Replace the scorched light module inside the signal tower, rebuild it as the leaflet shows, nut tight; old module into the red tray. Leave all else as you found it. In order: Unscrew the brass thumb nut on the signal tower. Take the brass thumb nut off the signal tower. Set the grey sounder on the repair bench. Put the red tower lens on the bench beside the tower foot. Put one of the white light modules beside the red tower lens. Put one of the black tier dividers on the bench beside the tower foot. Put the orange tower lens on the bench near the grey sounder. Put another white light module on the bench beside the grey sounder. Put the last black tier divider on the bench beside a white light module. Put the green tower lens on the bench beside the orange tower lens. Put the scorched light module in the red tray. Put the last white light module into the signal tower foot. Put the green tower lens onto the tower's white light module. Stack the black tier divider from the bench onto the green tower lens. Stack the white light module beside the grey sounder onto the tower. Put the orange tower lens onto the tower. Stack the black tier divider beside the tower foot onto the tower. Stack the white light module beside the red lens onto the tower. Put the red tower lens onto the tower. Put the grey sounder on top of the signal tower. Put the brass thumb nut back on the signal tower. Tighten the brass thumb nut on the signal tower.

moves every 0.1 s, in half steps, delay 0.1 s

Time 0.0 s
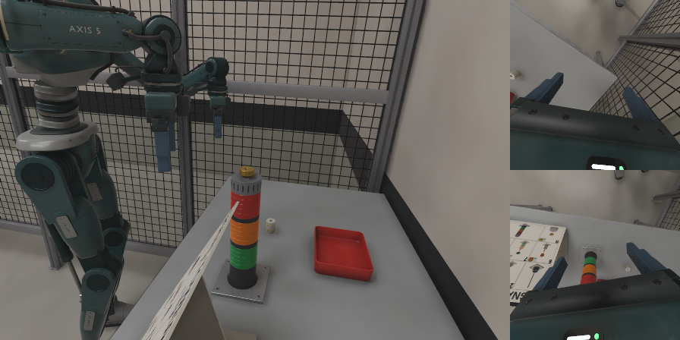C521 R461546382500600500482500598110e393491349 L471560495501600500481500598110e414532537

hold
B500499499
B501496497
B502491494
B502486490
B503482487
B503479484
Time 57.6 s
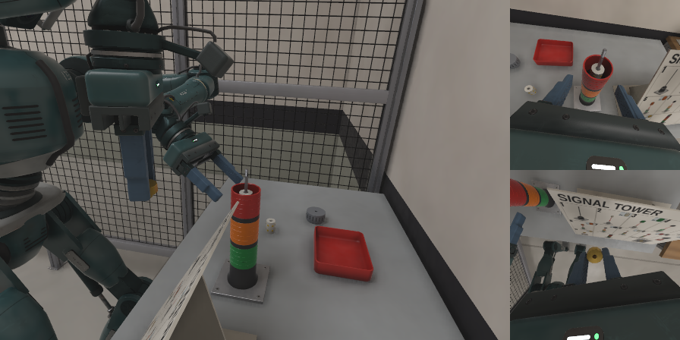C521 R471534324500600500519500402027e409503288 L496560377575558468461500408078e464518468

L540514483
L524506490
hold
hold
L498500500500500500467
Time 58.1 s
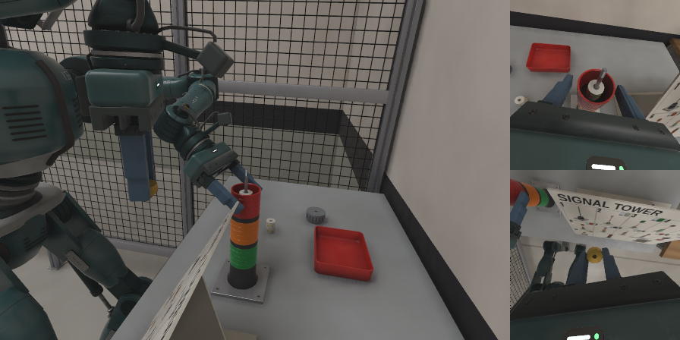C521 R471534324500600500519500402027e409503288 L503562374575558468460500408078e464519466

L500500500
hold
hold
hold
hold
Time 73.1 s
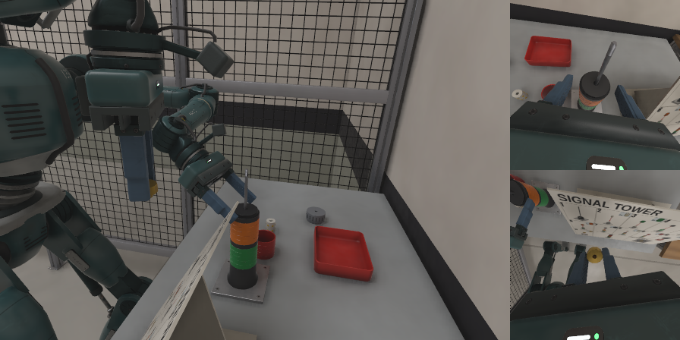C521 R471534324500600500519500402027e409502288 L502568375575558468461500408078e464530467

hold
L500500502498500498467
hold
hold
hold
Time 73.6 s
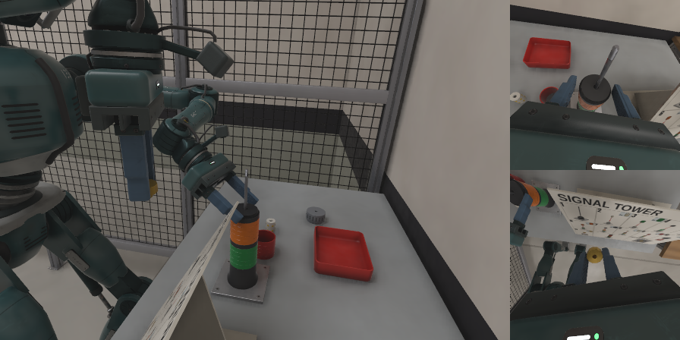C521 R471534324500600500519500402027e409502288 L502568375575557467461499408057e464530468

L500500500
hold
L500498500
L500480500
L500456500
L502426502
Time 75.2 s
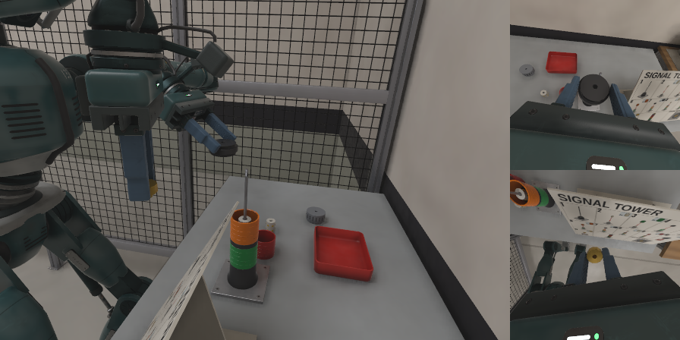C521 R471534324500600500519500402027e409502288 L486541386576557468461500408055e462516477

L476606516500498502500
L484610510
L486610506500498500500e500556496
L488608504e498554492
L490608506500498500500
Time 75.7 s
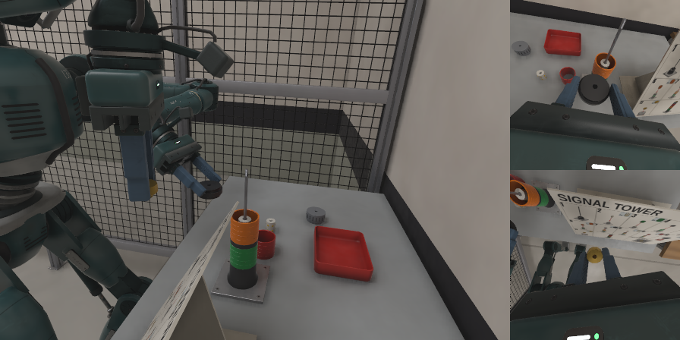C521 R471534324500600500519500402027e409503288 L481569389576557470463500407055e462531476

L490608506
L490608504
L494602502
L496594502
L498570502
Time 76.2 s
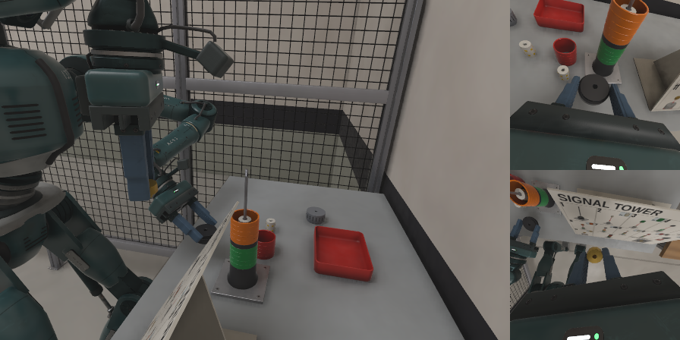C521 R471534324500600500519500402027e409503288 L479597390576557471464500407055e460547475

L498552502
L498536500
L498526500
hold
L500504500
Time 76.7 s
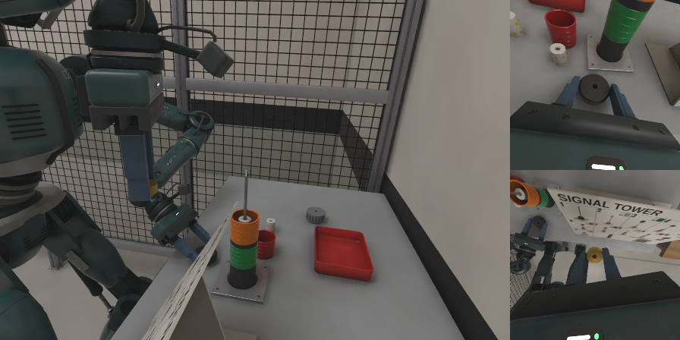C521 R471534324500600500519500402027e409503288 L479609391576557470464500407055e458552474

L500502500500498502500
hold
hold
L500504500
L500506500
hold
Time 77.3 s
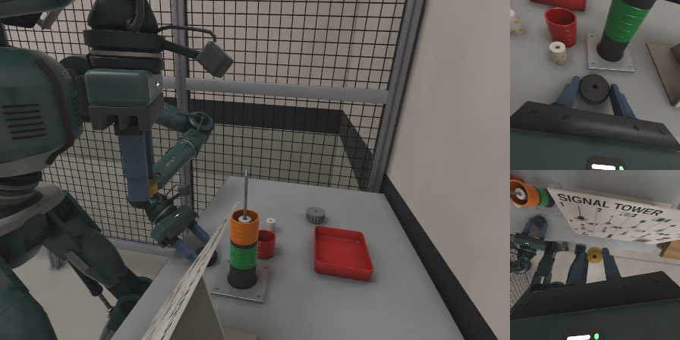C521 R471534324500600500519500402027e409503288 L479609390577557471465500407055e458552474

hold
L500508502500500502523
hold
hold
hold
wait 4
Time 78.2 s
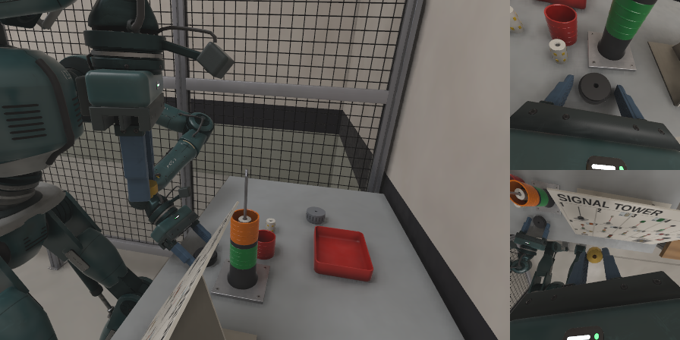C521 R471534324500600500519500402027e409503288 L479610391576558471465500406078e458552474

L496488502
L486472506
L480450506
L482428502500502498500e512462502
L500414490
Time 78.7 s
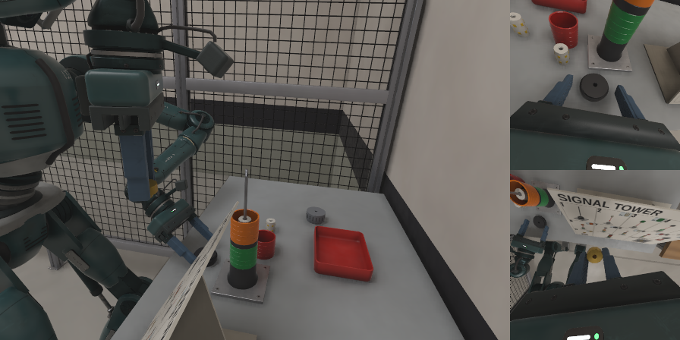C521 R471534324500600500519500402027e409502288 L476602392576558471464500407078e459548475

L526410474500502500500
L543410463500504500500
L551410459500504500500
L545422465500504500500
L532444475
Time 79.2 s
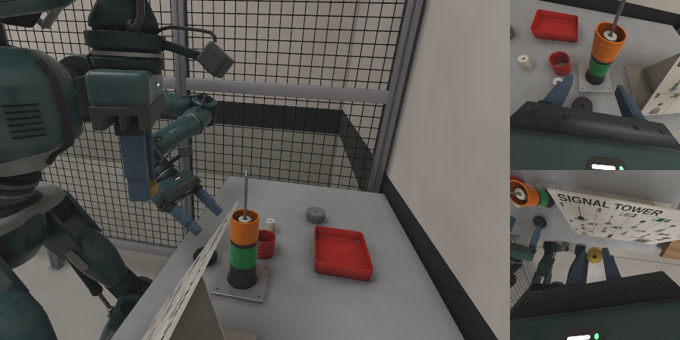C521 R471534324500600500519500402027e409502288 L484578384576557468462500408078e463534472

L520466484500502500500
L508486492
L502496498
hold
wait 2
L518506494
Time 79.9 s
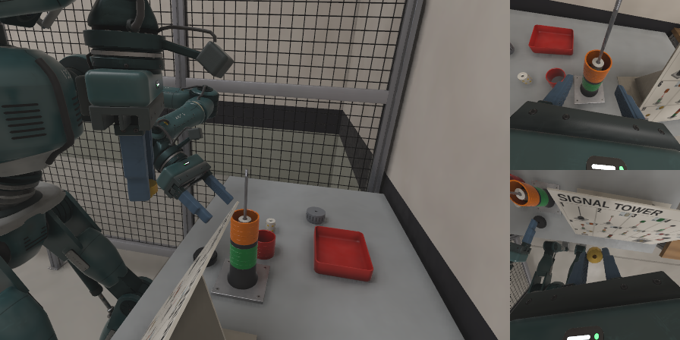C521 R471534324500600500519500402027e409502288 L488572381575557467460500408078e463531471

L536512487
L550518479
L556520475
L552518477
L540514483
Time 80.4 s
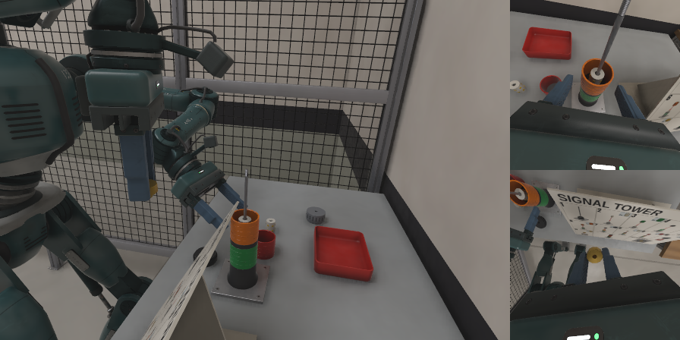C521 R471534324500600500519500402027e409502288 L499576376575557468461500408078e464533467

L522508490
hold
L500500500
L500500500500500500467
hold
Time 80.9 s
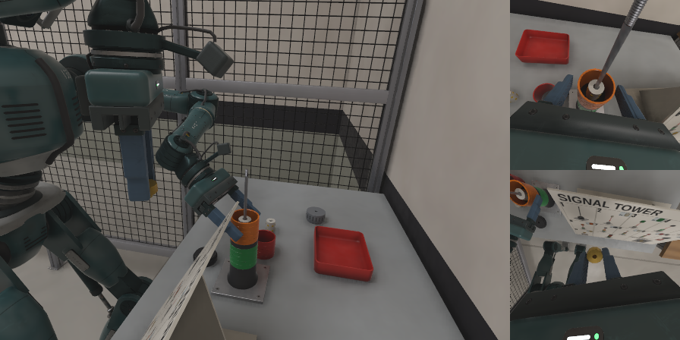C521 R471534324500600500519500402027e409502288 L503577374575557467460500408077e464533466

hold
hold
hold
hold
L500496500
L500480500
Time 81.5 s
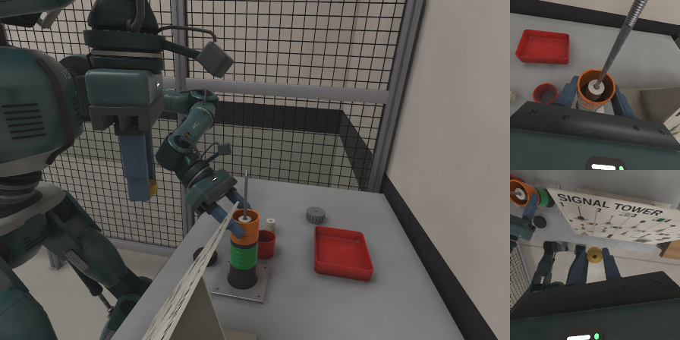C521 R471534324500600500519500402027e409502288 L503577374575557468460500408056e464533466

L500458500
L500428500
L502406502
L502394502
L502392500
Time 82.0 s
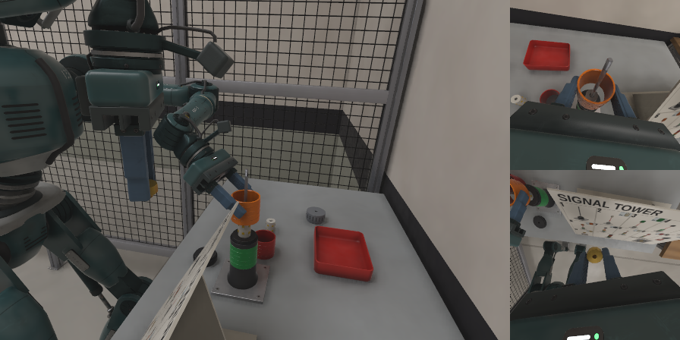C521 R471534324500600500519500402027e409502288 L503560374575557467460500408056e464523468

L502392500
L502398502
L506420512500496500500
L514444528500494500500
L525468558500488500500e491478540
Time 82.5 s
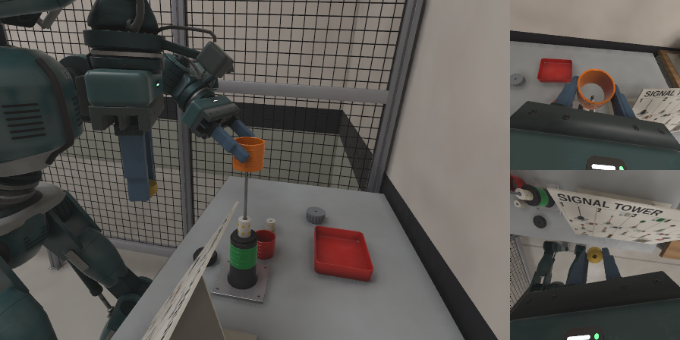C521 R471534324500600500519500402027e409502288 L504535376575558468462499408056e463511469

L535488587500482500500
L538508601500480500500
L540524603502480500500
L538538597502482500500
L535548591500484500500
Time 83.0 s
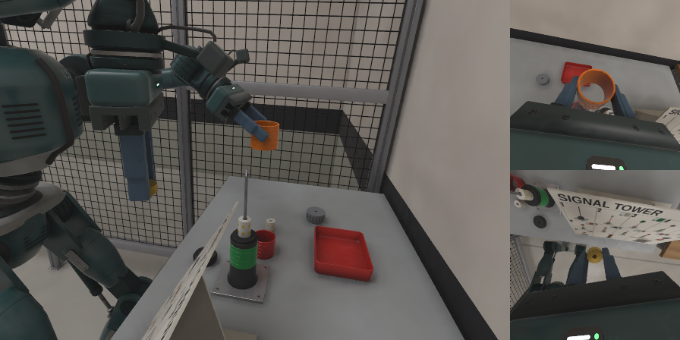C521 R471534324500600500519500402027e409502288 L513535400579558481477500403056e459512486

L533558587500486500500
L533562587500486500500
L531564582500486500500
L531566582500486500500
L531566582502486500500
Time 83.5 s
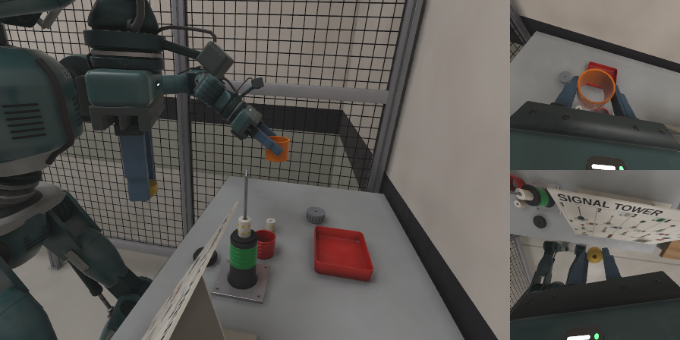C521 R471534324500600500519500402027e409502288 L522551423581558491490500401056e454522500

L531564582500488500500
L531566582500488498500
L531566582500486498500e478522530
L531566582500486500500e480514526
L531564582500486500500e480518524
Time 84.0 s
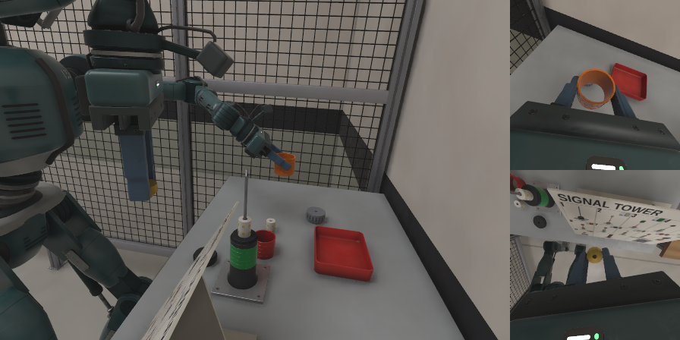C521 R471534324500600500519500402027e409502288 L531569445582557502502500400056e448528509

L531564580500488500500
L531568582500488500500
L527574576500488500500
L523578564500488500500
L513578540
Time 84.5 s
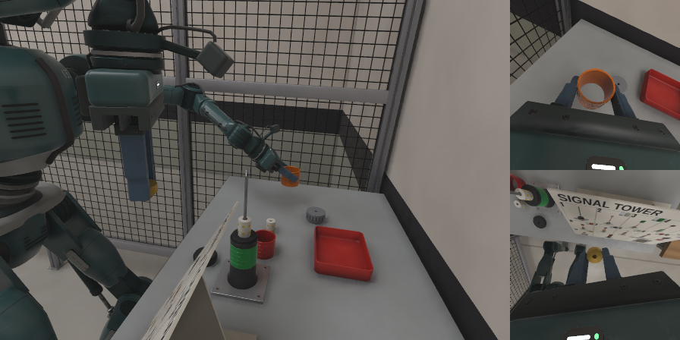C521 R471534324500600500519500402027e409502288 L539588466581558511514500401056e444535512

L506576518
L500564504
L498546498
L498532500
L500524500
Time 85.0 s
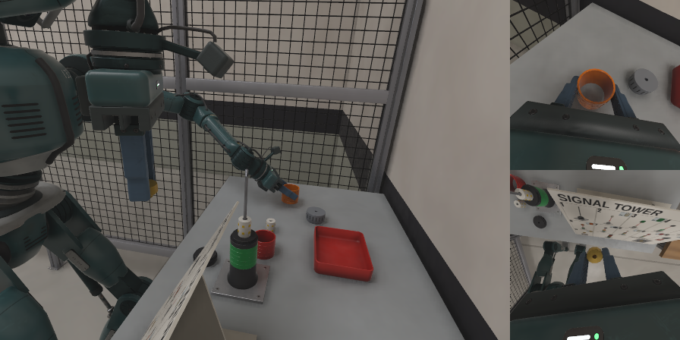C521 R471534324500600500519500402027e409502288 L540604470581557512515500401056e445542509

L500514500
hold
L498510500
hold
L498510500500500502522
hold
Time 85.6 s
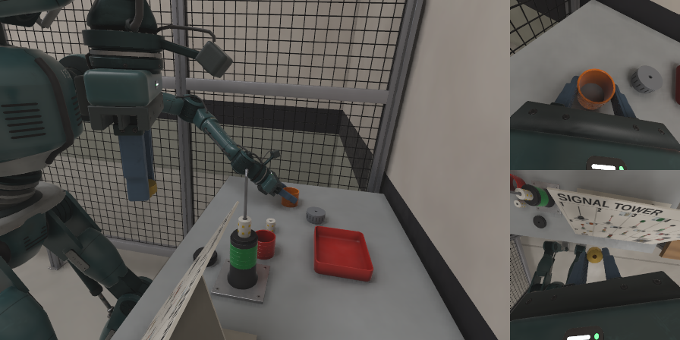C521 R471534324500600500519500402027e409502288 L540606470581558512515499401059e445543508

hold
hold
hold
hold
L498496500
L490482498
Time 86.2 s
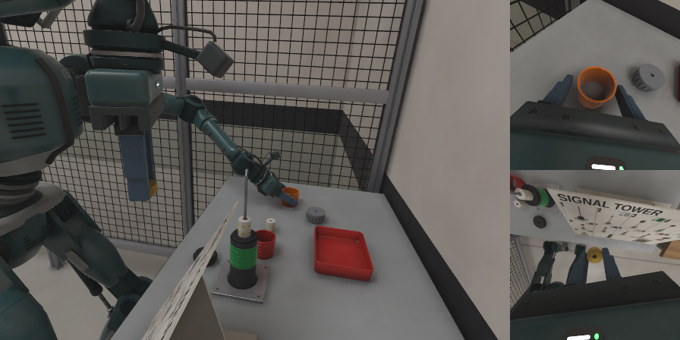C521 R471534324500600500519500402027e409502288 L540607470581558512515500401078e445543508

L480466496
L466448483
L455440465500504500500
L451448441500510500500e498476510
L451462421500516500500
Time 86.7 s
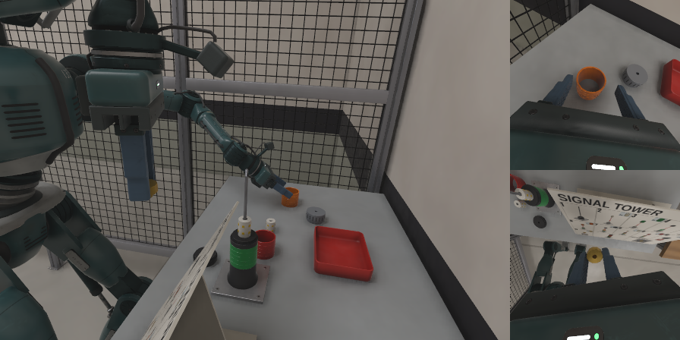C521 R471534324500600500519500402027e409502288 L532596465581558511513499401078e443537513

L451472407500518500500
L452476403500518500468
L451474403500518500500
L453474405500518500500
L453476407500516500500
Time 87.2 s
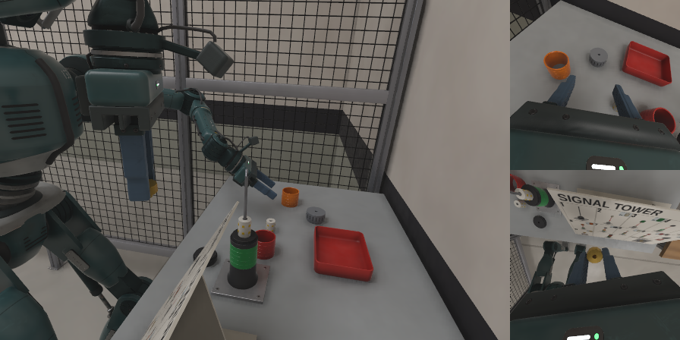C521 R471534324500600500519500402027e409502288 L518588440582558497497500400060e447537508

L451476405500516500500e531496458
L451476405500518500500
L451476405500518500500
L451476405500518500500
L451476405500518500500
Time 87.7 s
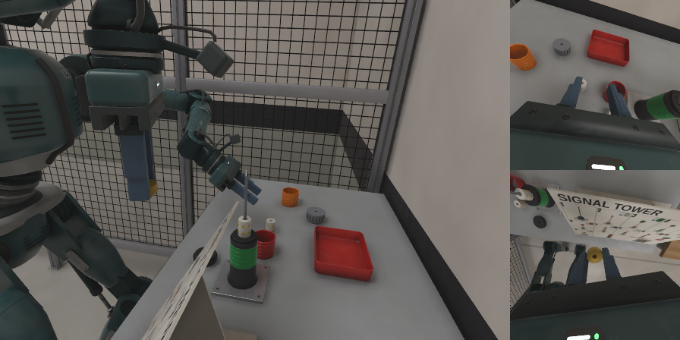C521 R471534324500600500519500402027e409502288 L505582415580558485481500402046e455537495

L451476405498518500500
L451476405498518500500
L453476409500516500500
L455476413500516500500
L465480431500514500500
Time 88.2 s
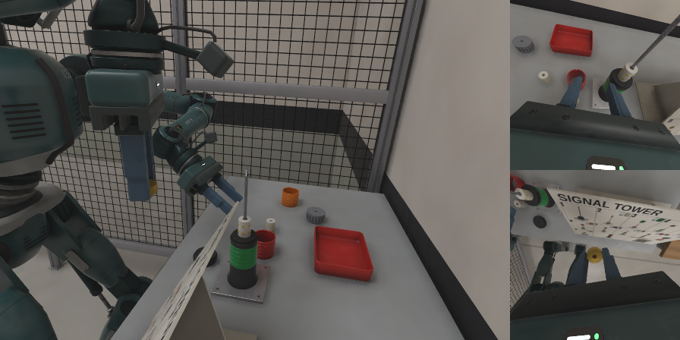C521 R471534324500600500519500402027e409502288 L492575390577557472466500406046e461537477

L475488454500510500500
L486494476
hold
hold
L500500500
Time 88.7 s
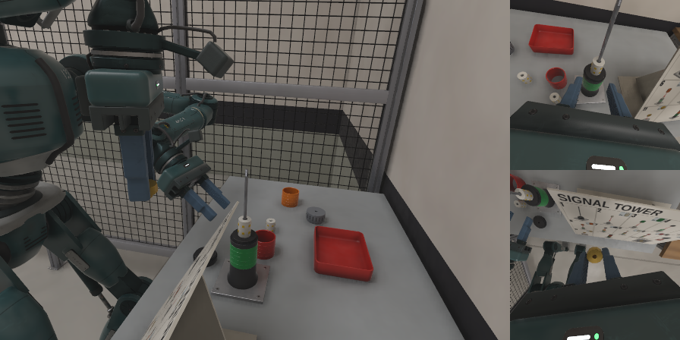C521 R471534324500600500519500402027e409502288 L488573381575557468461500408046e462537472

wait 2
L518506492
L536512485
L550518479
L556520475
L552518479
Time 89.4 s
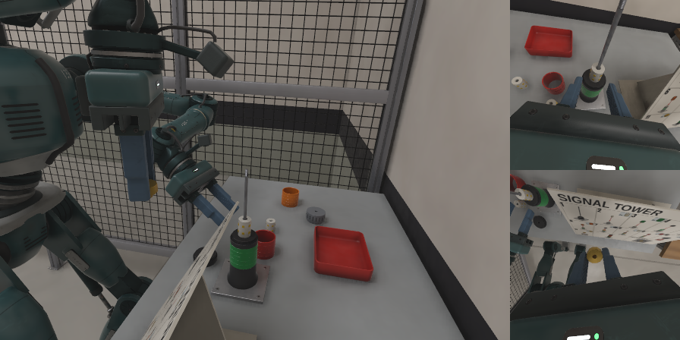C521 R471534324500600500519500402027e409502288 L496576377575557468461500408046e463538469

L540514483
L522508490e502494490
hold
hold
L498500500500500500467
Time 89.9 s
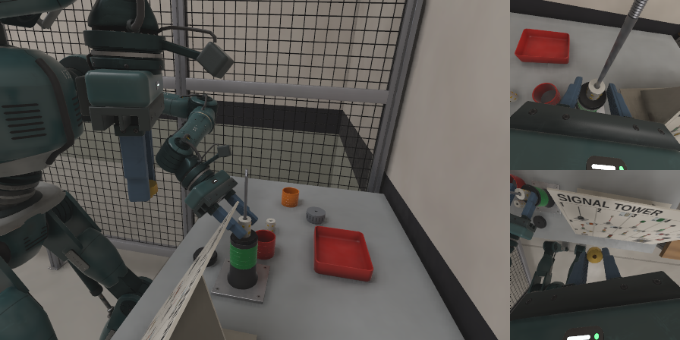C521 R471534324500600500519500402027e409502288 L503578374575557468461500408046e463537467

L500500500
hold
hold
hold
hold
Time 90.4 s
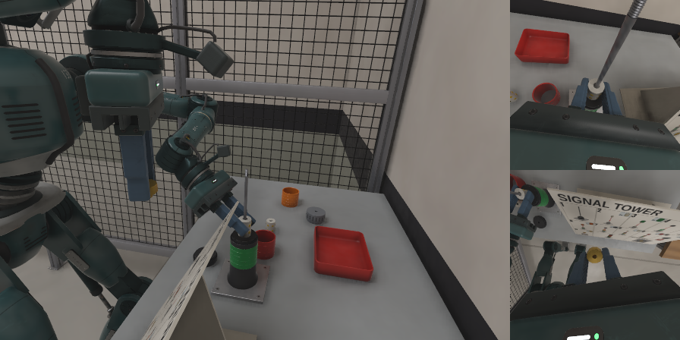C521 R471534324500600500519500402027e409502288 L503578374575557468461500408024e463537467

L500496500
L500478500
L500454500
L502424500
L502404500
L502392502
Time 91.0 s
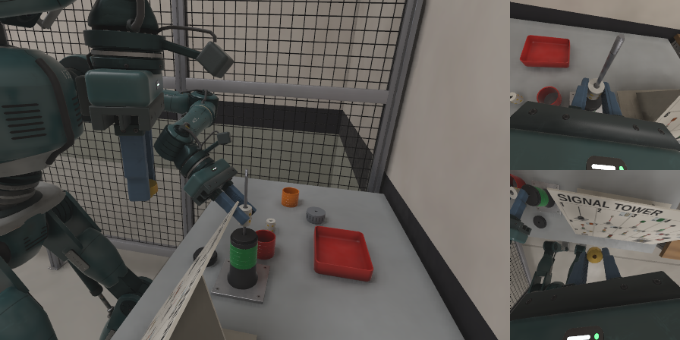C521 R471534324500600500519500402027e409502288 L503566374575557467460500408024e464529467

L502388502
L504390502
L504396504
L510418516500498500500
L518446532500496500500
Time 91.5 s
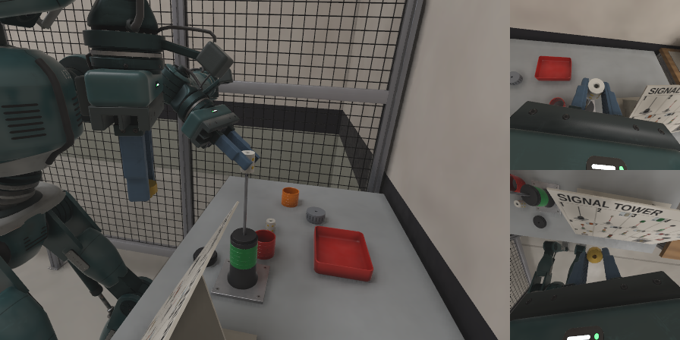C521 R471534324500600500519500402027e409502288 L503538375575557467460500408024e464515468

L531472560500494500500
L541494587500494500500
L546516597500492500500
L545536593500492500500
L541558585500492500500
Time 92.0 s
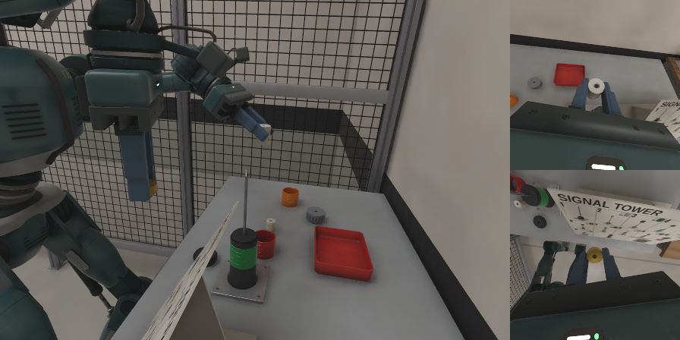C521 R471534324500600500519500402027e409502288 L513535395577557472466500406024e460517485

L535570579500492500500
L531580572500492500500
L531584566500494500500
L529588564500494500500
L529586564500494500500
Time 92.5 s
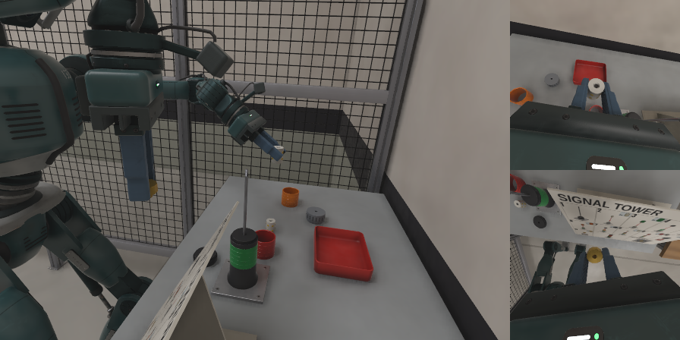C521 R471534324500600500519500402027e409502288 L522555414578557477472499404024e454528499

L529584564500494500500
L529586566502494500500
L529586564500494500500
L529586562500494500500
L527590560500494500500
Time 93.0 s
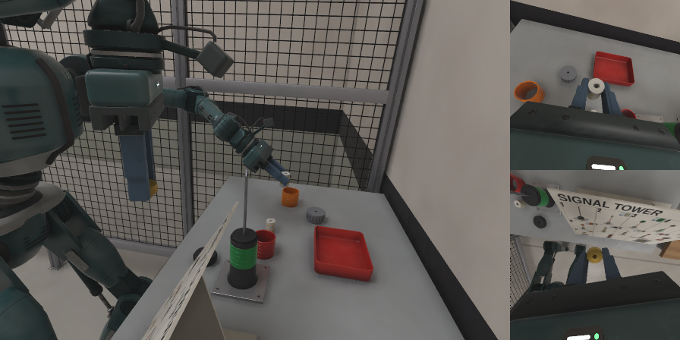C521 R471534324500600500519500402027e409502288 L530578432580558481478500403024e448537506

L523592554500494500500e488528506
L515592536
L508588518500498500500
L502572504
L500550500
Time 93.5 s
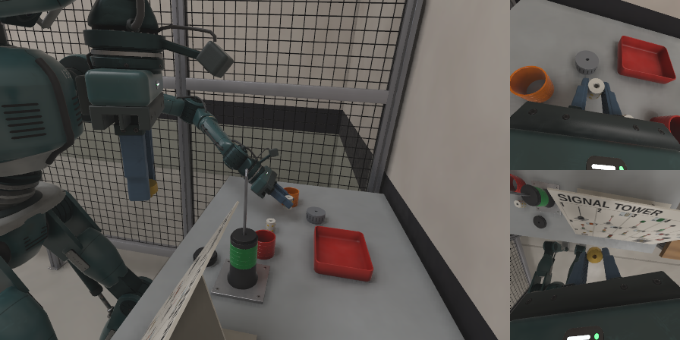C521 R471534324500600500519500402027e409502288 L535602442580558484481500402024e446546505

L498536500
L498526500
L500514500
hold
hold
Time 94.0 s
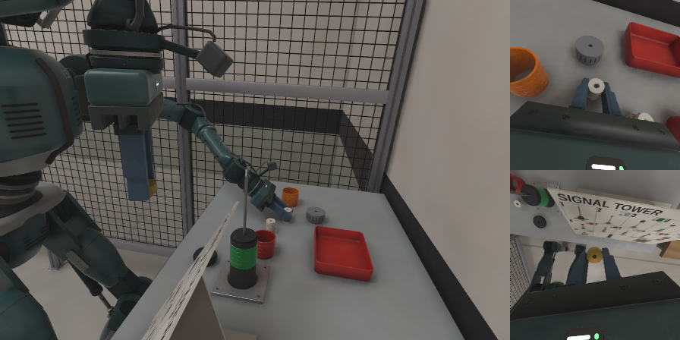C521 R470534324500600500519500402027e409502288 L535608442581557484481500402024e446549504

L498508500500500502522
hold
hold
hold
hold
